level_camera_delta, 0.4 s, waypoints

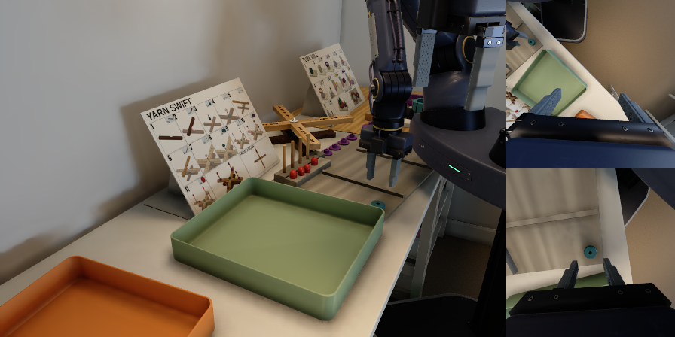R 299 444 874, 0 100 0, 73 0 -69, 48. L 250 136 524, 0 100 0, 16 0 -99, 110. Base. Camera 540, -1 42 91, 100 3 0

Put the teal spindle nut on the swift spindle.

R501532500500464500500 L500500500 B500500500
